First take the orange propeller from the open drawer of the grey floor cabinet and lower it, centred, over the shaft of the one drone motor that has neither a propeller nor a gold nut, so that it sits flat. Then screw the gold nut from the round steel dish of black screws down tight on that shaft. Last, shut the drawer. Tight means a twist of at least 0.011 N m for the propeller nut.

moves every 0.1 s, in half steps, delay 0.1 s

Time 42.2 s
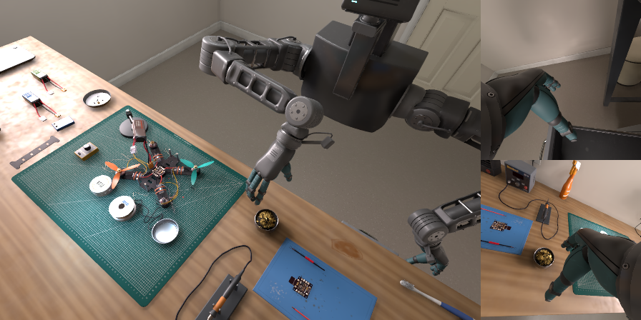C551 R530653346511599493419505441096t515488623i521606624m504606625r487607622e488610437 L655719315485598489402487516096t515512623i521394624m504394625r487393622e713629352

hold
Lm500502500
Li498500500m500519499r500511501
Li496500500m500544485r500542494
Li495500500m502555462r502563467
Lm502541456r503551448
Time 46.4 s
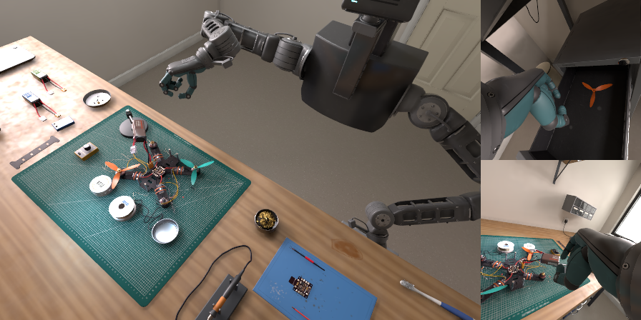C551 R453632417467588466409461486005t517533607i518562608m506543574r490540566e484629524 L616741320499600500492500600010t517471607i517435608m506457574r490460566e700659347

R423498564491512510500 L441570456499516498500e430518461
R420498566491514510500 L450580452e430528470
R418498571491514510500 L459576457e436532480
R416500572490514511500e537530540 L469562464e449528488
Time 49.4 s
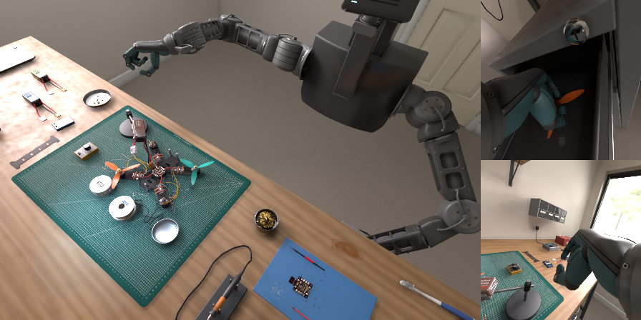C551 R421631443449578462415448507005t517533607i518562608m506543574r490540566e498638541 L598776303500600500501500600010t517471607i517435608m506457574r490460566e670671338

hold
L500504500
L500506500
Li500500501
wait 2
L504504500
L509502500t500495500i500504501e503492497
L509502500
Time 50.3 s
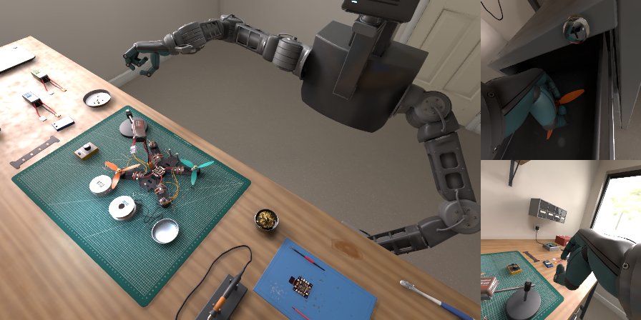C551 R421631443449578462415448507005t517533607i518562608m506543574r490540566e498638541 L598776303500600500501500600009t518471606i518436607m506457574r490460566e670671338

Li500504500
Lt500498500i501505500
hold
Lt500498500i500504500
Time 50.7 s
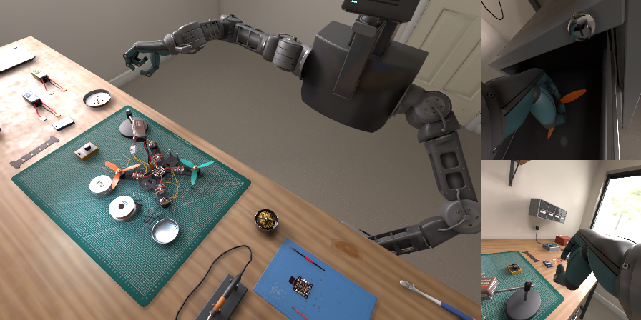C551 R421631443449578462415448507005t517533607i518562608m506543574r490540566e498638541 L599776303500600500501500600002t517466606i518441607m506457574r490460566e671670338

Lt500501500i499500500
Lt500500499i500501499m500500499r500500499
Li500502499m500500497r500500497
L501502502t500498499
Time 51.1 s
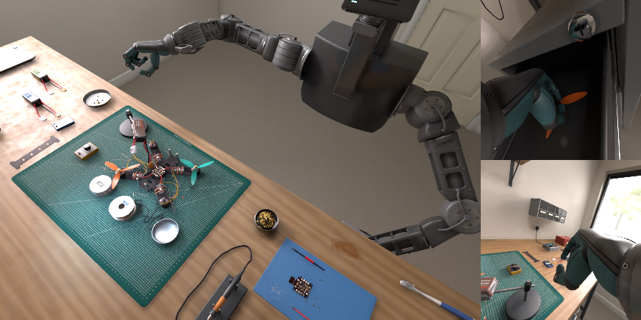C551 R421631443449578462415448507005t517533607i518562608m506543574r490540566e498638541 L599776303500600500501500600001t517466606i518442607m506457574r490460566e670670338

Lm500500497r500500497
Li500502500m500500497r500500497
Lm500500497
Lm500500497r500499498
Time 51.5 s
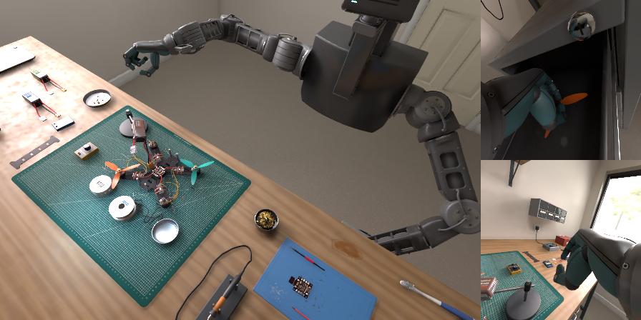C551 R421631443449578462415448507005t517533607i518562608m506543574r490540566e498638541 L599776303500600500501500600001t517466606i519443607m506457570r490460561e671670338

L502498504i500503499m500499498
L502494505
L504488505
L503482503
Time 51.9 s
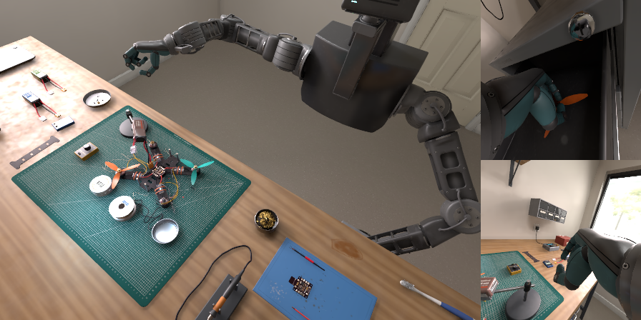C551 R421631443449578462415448507005t517533607i518562608m506543574r490540566e498638541 L600775304500600500501500600001t517466606i518443608m506456567r490459560e671669338

L504476505m500500501
L505472507
L506470508
L509468509
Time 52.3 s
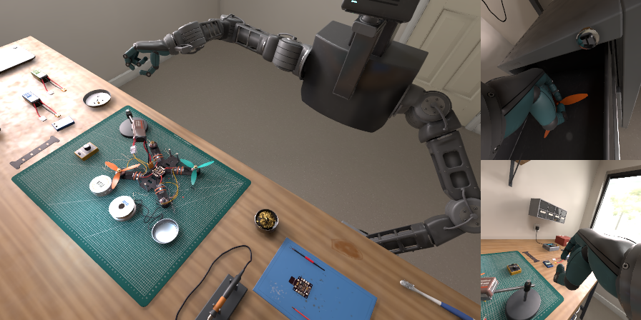C551 R421631443449578462415448507005t517533607i518562608m506543574r490540566e498638541 L601770305500600500501500600001t517466606i518443608m506456568r490459560e675667337

L506474508
L503486503
hold
hold
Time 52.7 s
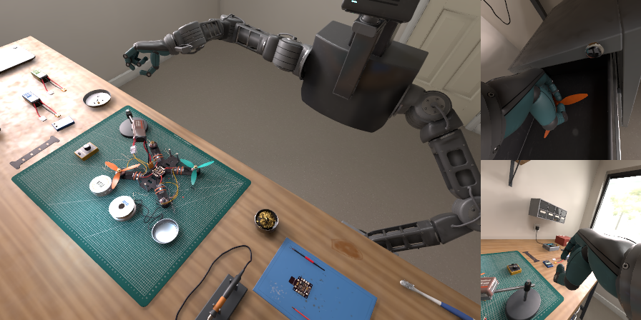C551 R421631443449578462415448507005t517533607i518562608m506543574r490540566e498638541 L602766306500600500501500600001t517466606i518443608m506456568r490459560e677665337

hold
L510484513
L520464526
L535440544
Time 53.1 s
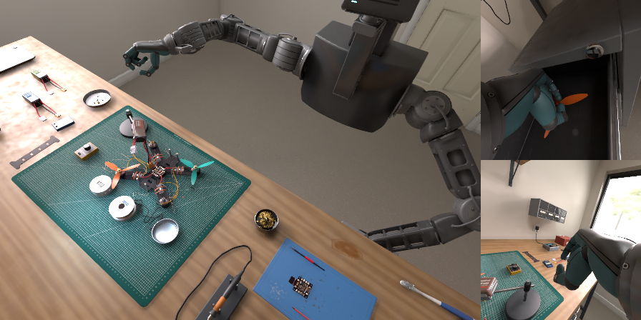C551 R421631443449578462415448507005t517533607i518562608m506543574r490540566e498638541 L603764307500600500501500600001t517466606i518443608m506456568r490459560e680663337

L543424553
L548416560
L547416562
L539416568
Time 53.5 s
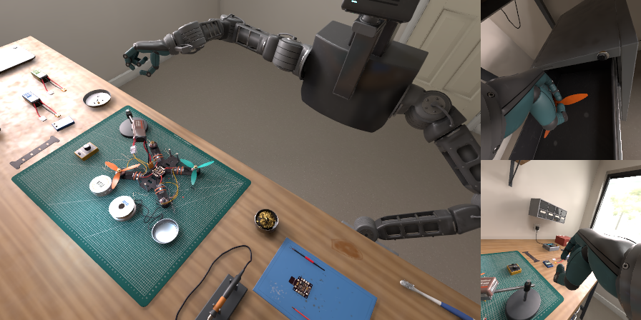C551 R421631443449578462415448507005t517533607i518562608m506543574r490540566e498638541 L611749318500600500501500600001t517466606i518443608m506456568r490459560e693654340

L523418573501502502500e541452513
L494428575500506504500e508456494
L468438575496508506500t501498500e477470477
L443450578496510506500e444490463
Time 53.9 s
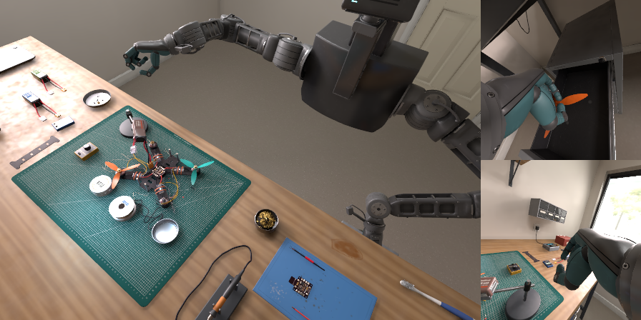C551 R421631443450578462415448507005t517533607i518562608m506543574r490540566e498638541 L614733332498600499503501600001t517466606i518443608m506456568r490459560e697646340

L427458578496510506500m500500499e422508458
L420464577496510506500t500497499e410522459
L419464575495510509500e404528466
L421464574495512509500e396526472
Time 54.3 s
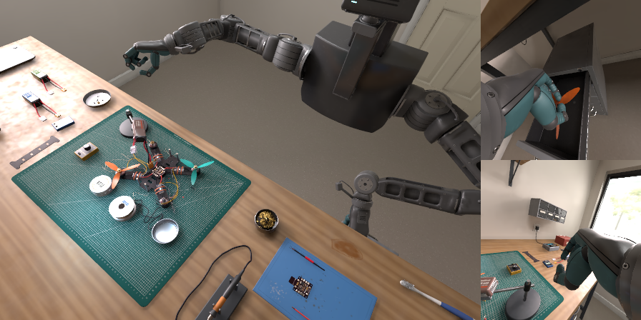C551 R421631443449578462415448507005t517533607i518562608m506543574r490540566e498638541 L600724348493600496510505599001t518466607i519444607m506456567r490459560e680649332

L422464576495512509500e378508471
L420462577495510509500e355488474
L419460575495510509500e341466483
L419462575495512509500e339454497
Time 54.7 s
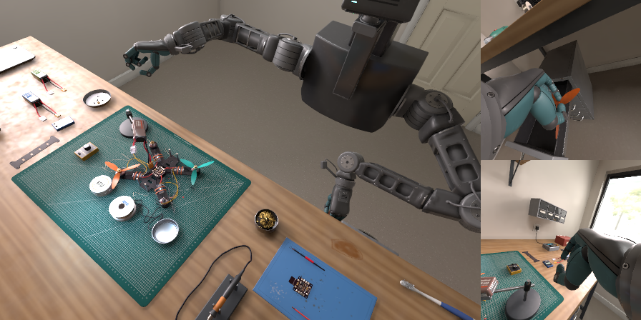C551 R421631443449578462415448507005t517533607i518562608m506543574r490540566e498638541 L584716363486599493517510598001t518466607i519444607m506456567r490459560e652648328

L422464576496512506500e342448513
L422462576496510506500e346440528
L419460575495510509500e355430542
Re499500498 L420456572495512509500e371420555
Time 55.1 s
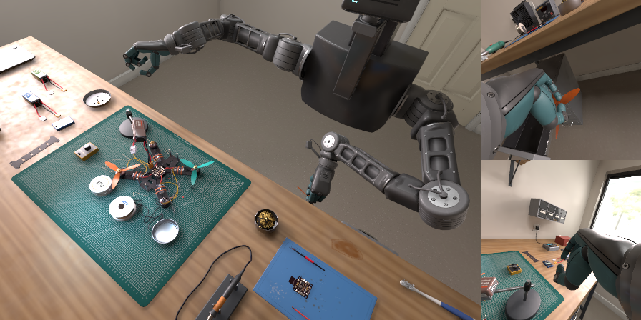C551 R421631443449578462415448507005t517533607i518562608m506543574r490540566e498638541 L568709378480598490524514596001t518466607i519444607m506456567r490459560e621636333

L425448568495514509500e401434553
L429438562494516511500e429452547
L432428554492516512500e442436547
L436420548492516512500e455430546
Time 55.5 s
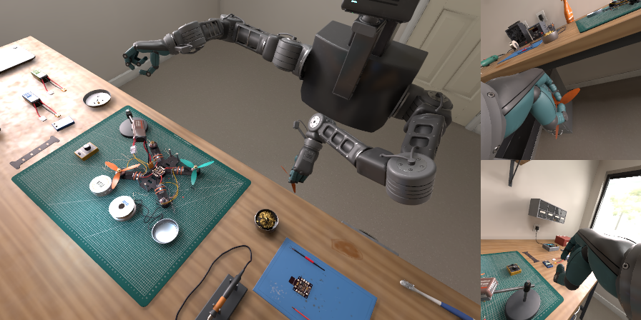C551 R421631443449578462415448507005t517533607i518562608m506543574r490540566e498638541 L552698391472595489532520593001t518466607i519444607m506456567r490459560e604623343

L438412543493518514500
L440412542493518514500
L441412539491518515500
L441412539491518515500e487474521
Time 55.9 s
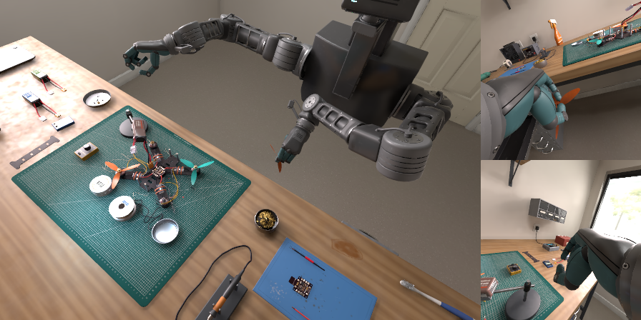C551 R421631443449578462415448507005t517533607i518562608m506543574r490540566e498638541 L539680400462592487540529587001t518466607i519444607m506456567r490459560e599612350

L441412535491518515500e492488512
L448412510491518515500e515458504
L456412480491520515500e543436490
L477428438492516512500e573446463
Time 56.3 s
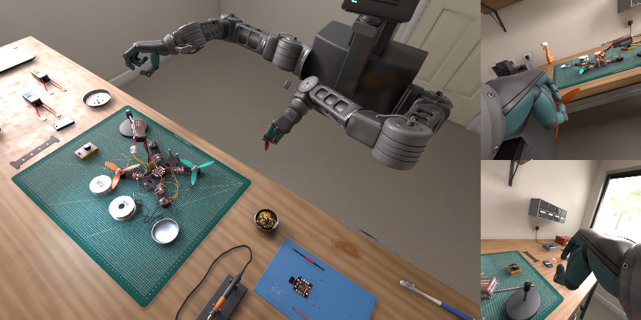C551 R421631443449578462415448507005t517533607i518562608m506543574r490540566e498638541 L528662405452587487547538579001t518466607i519444607m506456567r490459560e601603351

L496452408495512509500
L509468391497508508500
L512472388497508508500
L514472389496508506500
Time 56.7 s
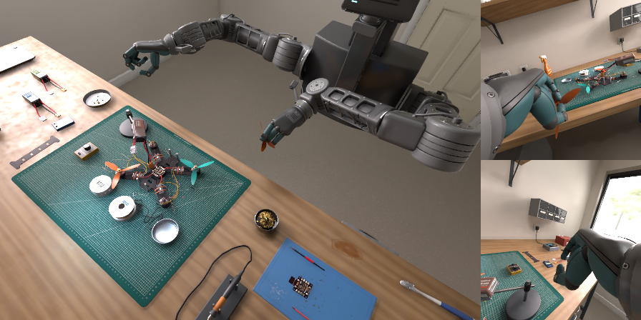C551 R421631443449578462415448507005t517533607i518562608m506543574r490540566e498638541 L526652387445583488551544574001t518466607i519444607m506456567r490459560e622600339

L513472387496506506500
L514472389496506506500
L513474387496506506500
L513474387496506506500
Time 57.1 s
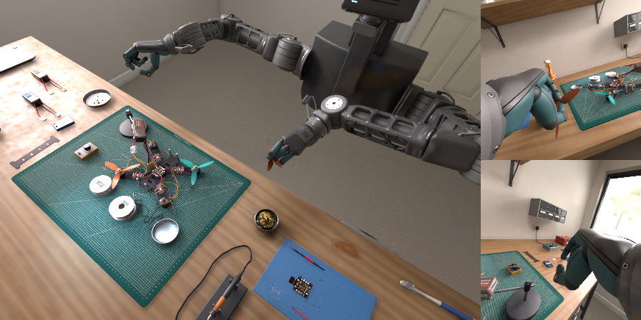C551 R421631443450578462415448507005t517533607i518562608m506543574r490540566e498638541 L529646364442580489553548570001t518466607i519444607m506456567r490459560e644603332

L512474390498506505500
L511476406498506505500
L508480424497506503500
L505490456
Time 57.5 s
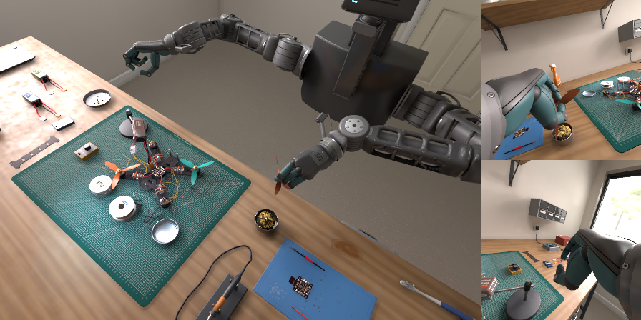C551 R421631443450578462415448507005t517533607i518562608m506543574r490540566e498638541 L531642343438578490554551567001t518466607i519444607m506456567r490459560e660607330

L503494481
hold
hold
hold
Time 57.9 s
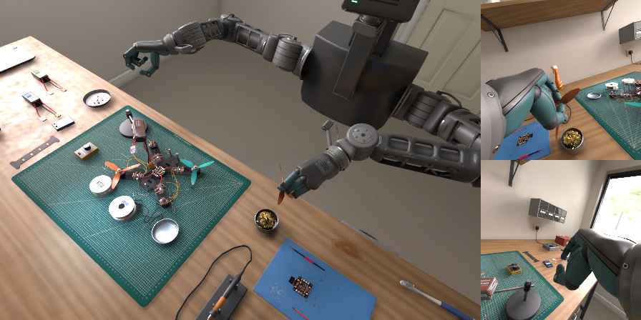C551 R421631443449578462415448507005t517533607i518562608m506543574r490540566e498638541 L531640339438578490555552566001t518466607i519444607m506456567r490459560e661607330

B500498500
B500489500
B500476500
B500462500
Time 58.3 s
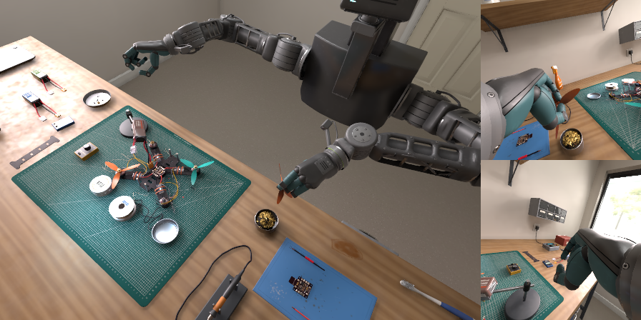C551 R420632444450578462415448507005t517533607i518562608m506543574r490540566e497638542 L530640340438578490555552566001t518466607i519444607m506456567r490459560e660607331

B500450500
B500441500
B500435500
B500432500
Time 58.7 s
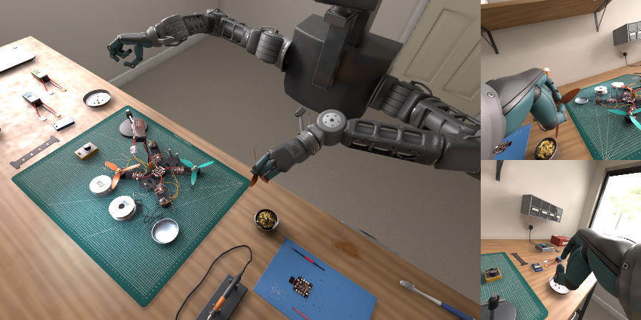C551 R400631459449578462415448507005t517533607i518562608m506543574r490540566e476638557 L510640355438578490555552566001t518466607i519444607m506456567r490459560e640607346

B500433501
B500437501
B500445500
B500455500
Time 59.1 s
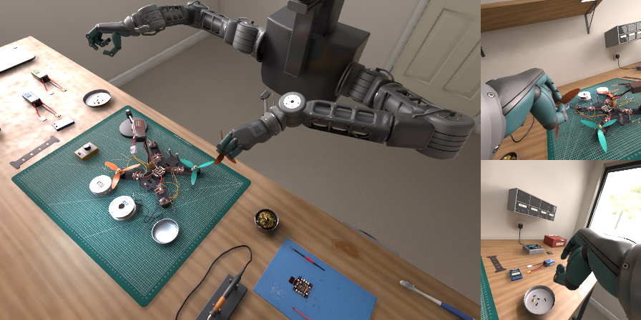C551 R379631474449578462415448507005t517533607i518562608m506543574r490540566e456638572 L489641371438578490554552566001t518466607i519444607m506456567r490459560e620607361

B500467500
B500480500
hold
hold
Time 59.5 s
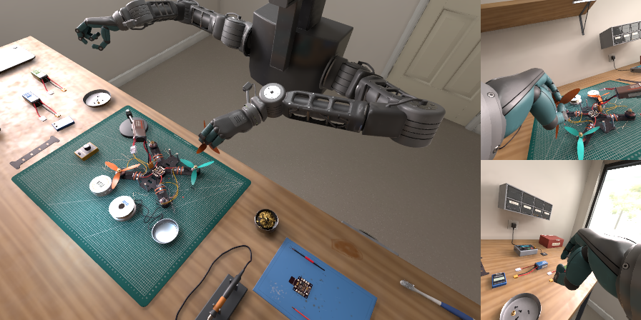C551 R371631480449578462415448507005t517533607i518562608m506543574r490540566e448638578 L481641377438578490554552566001t518466607i519444607m506456567r490459560e612607367

hold
Lt499496498
hold
hold
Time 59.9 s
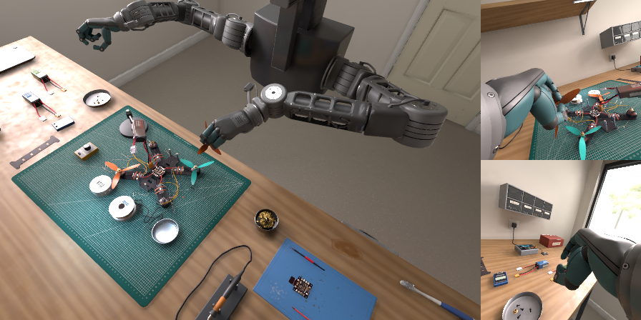C551 R372631480449578462415448507005t517533607i518562608m506543574r490540566e448638577 L482640376438578490554552566001t517465607i519443608m506456567r490459560e612607367

hold
hold
E495498
E476492
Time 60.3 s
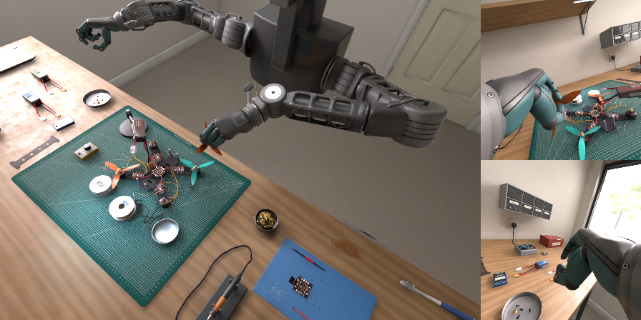C551 R372631479449578462415448507005t517533607i518562608m506543574r490540566e448638578 L482640376438578490554552566001t517465607i519443608m506456567r490459560e612607367

E445483
E409472
E380463
E363457
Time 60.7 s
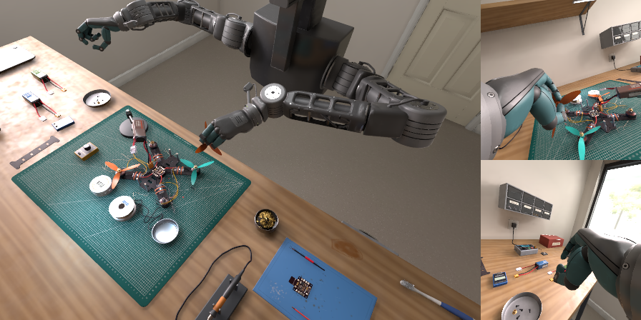C551 R372631480449578462415448507005t517533607i518562608m506543574r490540566e448638578 L482640376438578490554552566001t517465607i519443608m506456567r490459560e612607367

E361457
E376461
E404470
E441482
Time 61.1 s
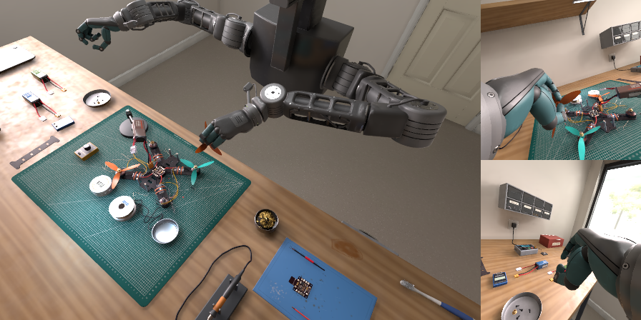C551 R372631480449578462415448507005t517533607i518562608m506543574r490540566e448638578 L482640376438578490554552566001t517465607i519443608m506456567r490459560e612607367

hold
hold
hold
Lt501497498i500503499
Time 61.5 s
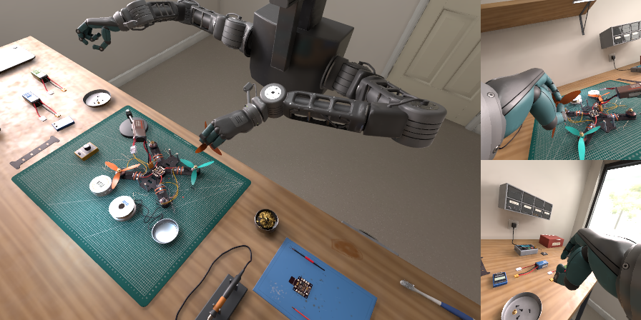C551 R372631480449578462415448507005t517533607i518562608m506543574r490540566e448638578 L482640376438578490554552566001t517465607i519443608m506456567r490459560e612607367

hold
hold
L492502492497500493500
L480506481495502485500
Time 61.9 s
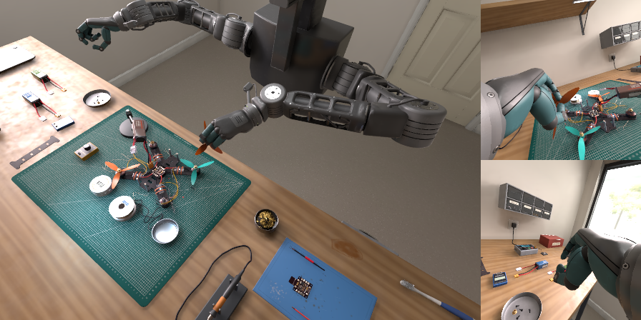C551 R372631480449578462415448507005t517533607i518562608m506543574r490540566e448638578 L482641376439579490555551566001t517465606i518443608m506456567r490459560e611607367

L467510468491502475500
L458514459489502467500
L455516457488504462500
L453516454488504462500
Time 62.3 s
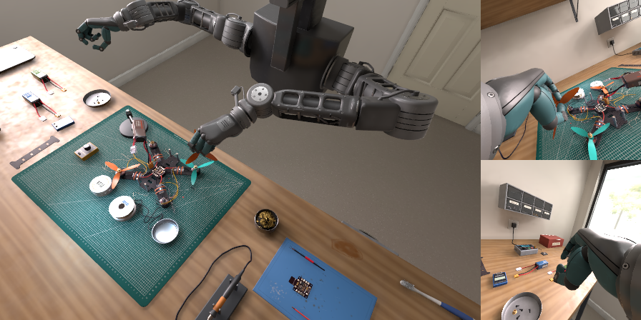C551 R372631480449578462415448507005t517533607i518562608m506543574r490540566e448638578 L475644368457589485567543561001t517465606i518443608m506456567r490459560e601601369

L453516454488504464500
L453516454488502464500
L453518454488502464500
L453518454486502462500
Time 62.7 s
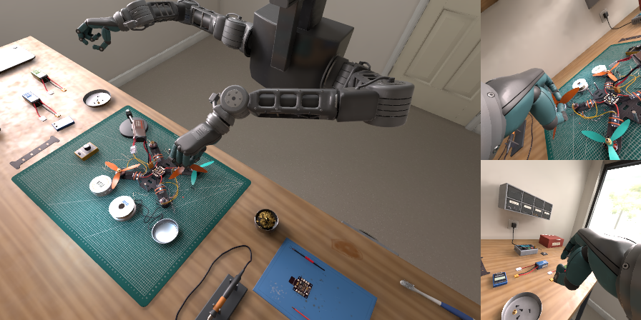C551 R372631480449578462415448507005t517533607i518562608m506543574r490540566e448638578 L466648358480596478577529557001t517465606i518443608m506456567r490459560e586596373

L453520454486504462500
L453522454488504464500
L450530451488504464500
L450538449487504466500
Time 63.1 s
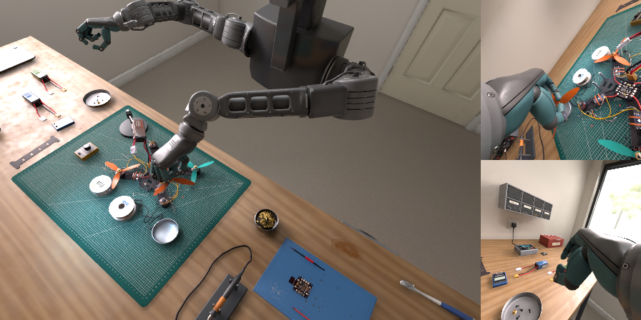C551 R372631480449578462415448507005t517533607i518562608m506543574r490540566e448638578 L458652349505595470584512553001t517465606i518443608m506456567r490459560e567599379

L457544455490502473500
L468546462492500482500
L480542473
L488534481
